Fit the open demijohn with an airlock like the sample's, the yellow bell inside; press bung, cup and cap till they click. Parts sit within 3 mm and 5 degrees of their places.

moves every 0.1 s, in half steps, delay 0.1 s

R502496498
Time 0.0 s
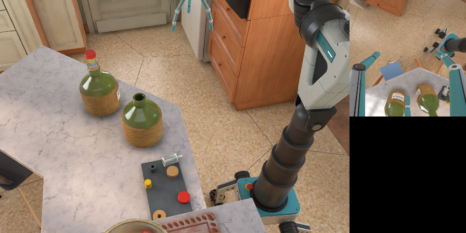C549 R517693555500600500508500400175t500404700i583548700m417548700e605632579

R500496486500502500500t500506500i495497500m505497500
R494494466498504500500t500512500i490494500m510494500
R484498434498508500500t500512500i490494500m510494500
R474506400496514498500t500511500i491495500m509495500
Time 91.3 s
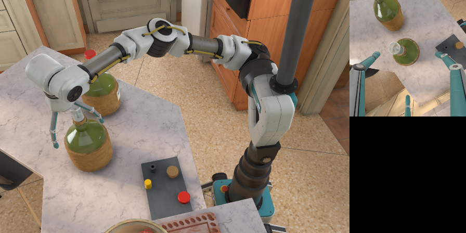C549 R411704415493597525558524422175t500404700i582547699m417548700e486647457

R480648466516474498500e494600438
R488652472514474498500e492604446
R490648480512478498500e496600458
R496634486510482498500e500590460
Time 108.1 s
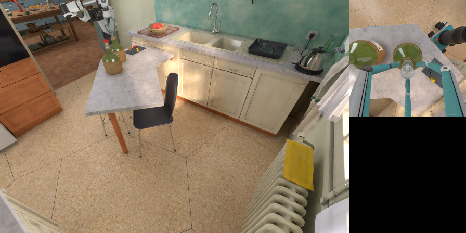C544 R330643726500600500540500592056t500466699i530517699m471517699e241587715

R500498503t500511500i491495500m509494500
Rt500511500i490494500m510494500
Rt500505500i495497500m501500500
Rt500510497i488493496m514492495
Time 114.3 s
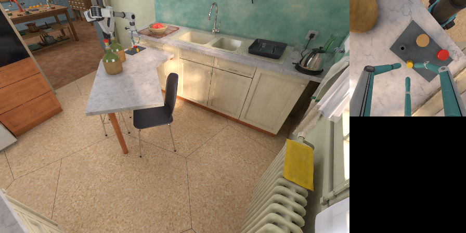C544 R376693782499600500540500592044t500471700i525514699m475515700e305597729

hold
R502504504
hold
hold
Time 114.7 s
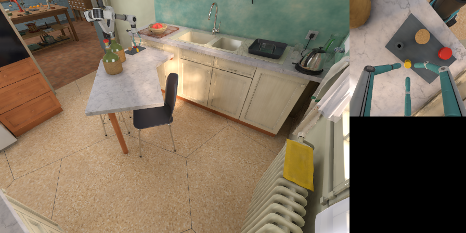C544 R377698784500600500540500592044t500471700i525514699m475515700e307600730

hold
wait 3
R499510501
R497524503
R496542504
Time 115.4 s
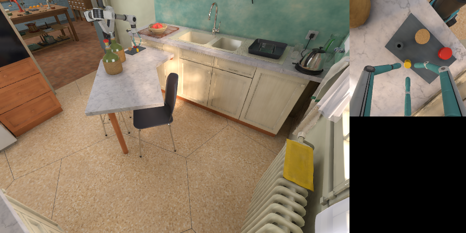C544 R377699784500600500540500592044t500471700i525514699m475515700e307600730

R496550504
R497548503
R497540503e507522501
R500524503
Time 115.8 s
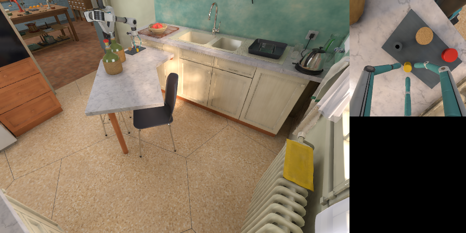C544 R376707784500600500540500592044t500471700i525514699m475515700e308605730

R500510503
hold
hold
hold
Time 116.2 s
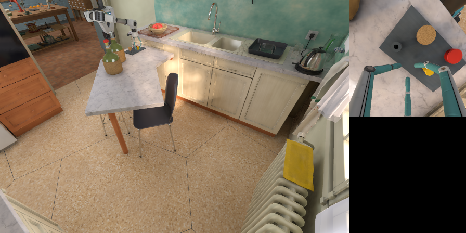C544 R376710784500600500540500592044t500471700i525514699m475515700e309606730

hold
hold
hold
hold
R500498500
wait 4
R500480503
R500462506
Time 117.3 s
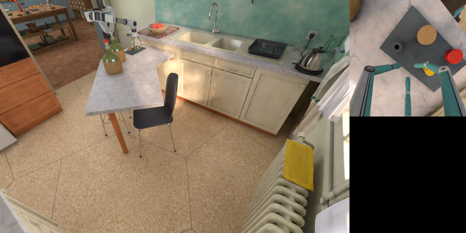C544 R376710784500600500540500592044t500471700i525514699m475515700e309606730

R499442516
R499434531
R499442561e520468526
R499458588e536470540
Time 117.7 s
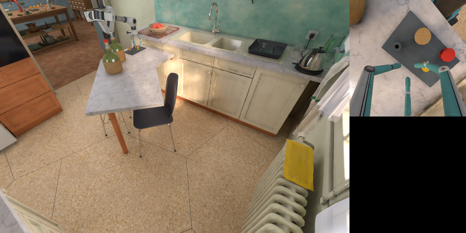C544 R376702786500600500540500592044t500471700i525514699m475515700e308602730

R499484588e541484542
R498502571e534504531
R499508540e519506517
Re507510504
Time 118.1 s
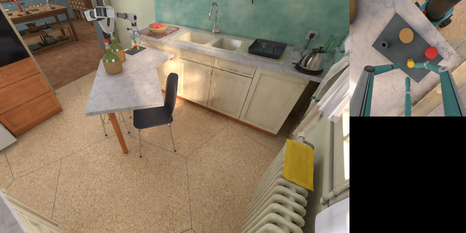C544 R376698799500600500540500592044t500471700i525514699m475515700e314598737

R499500507
hold
hold
hold
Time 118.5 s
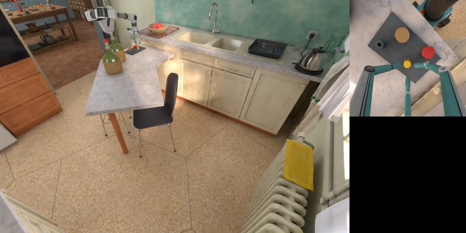C544 R376699801500600500540500592044t500471700i525514699m475515700e315599738

hold
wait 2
R499512501
R496526502
R493540502499498501500
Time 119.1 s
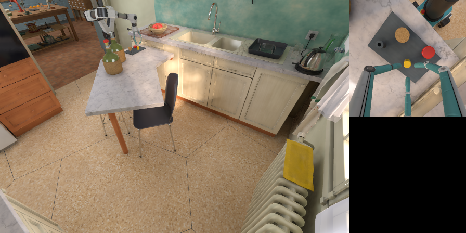C544 R376699801500600500540500592044t500471700i525514699m475515700e315599737

R494548500
R496546502
R497540503e504522498
R500524503e503510500
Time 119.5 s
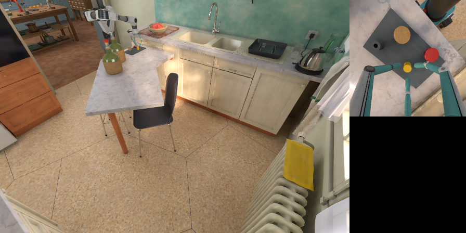C544 R375707800499600500539501592044t500471700i525514699m475515700e316604737

hold
R500502503
hold
hold
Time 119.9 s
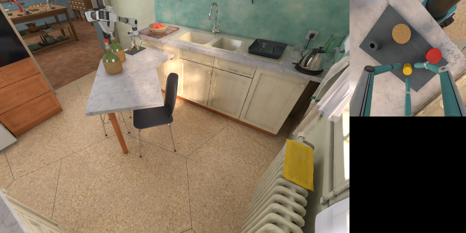C544 R375710801499600500539500592044t500471700i525514699m475515700e317605738

Rt500506500i496498500m505497500
Rt500511500i491495500m510494500
Rt500512500i490495500m510494500
Rt500505500i491495500m504497500
Rt500505500i496498500m504497500
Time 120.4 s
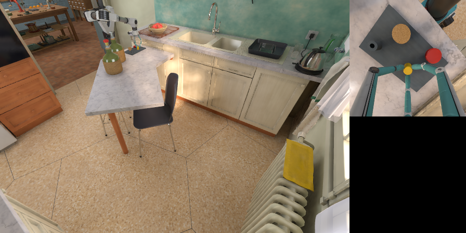C544 R375710801499600500539500592024t500482700i517510699m484509700e317605738

Rt500505498i496497498m507496497
Rt500510497i490494496m514493495
Rt500514495i483490493m519490492
Rm517490493
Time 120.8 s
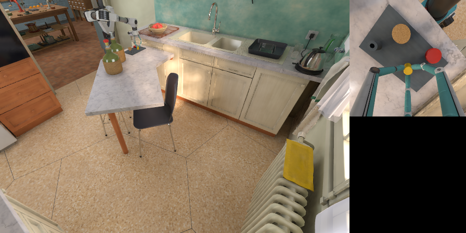C544 R375710801499600500539500592022t500484699i516509699m486509699e317605738

Rt500508497i488494496m511493496
R500488503
R500472503
R500448500500502500500m512493496
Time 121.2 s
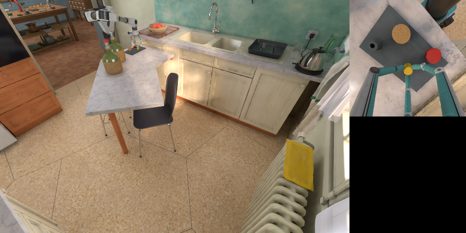C544 R375709801499600500539500592021t500484699i516509699m486509699e317605738

R496428496500504500500
R489408485500510500500
R480390469500516500500
R469378451500520500500e432428468
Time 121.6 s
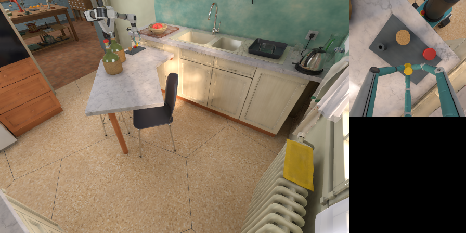C544 R374697799500600500542500591021t500484699i516509699m486509699e314600736

R458376436500524500500e417424464
R452380428500526500500
R447388421499528501500
R447392415499530501500
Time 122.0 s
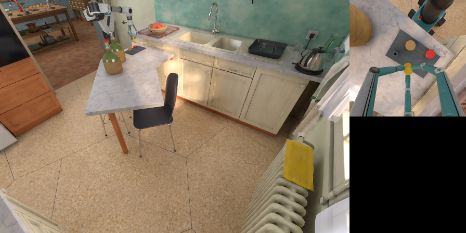C544 R367676788501600500555500584021t500484699i516509699m486509699e301587730

R444396410500530503500t500507498i487494496m512494496
R442398408500532503500e389462468
R439402406499532501500e391466475
R438406404499532501500e393472479
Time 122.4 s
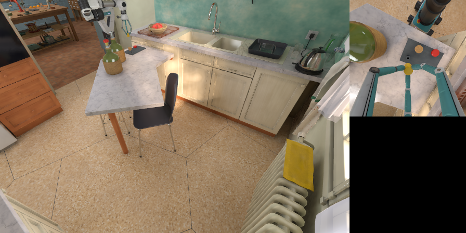C544 R358659772500600500569500573021t500484699i516509699m486509699e283580724

R439408403499532501500e396480482
R438412402499532501500e399486485
R435414399499532501500e403492489
R433418398499530501500e406496491
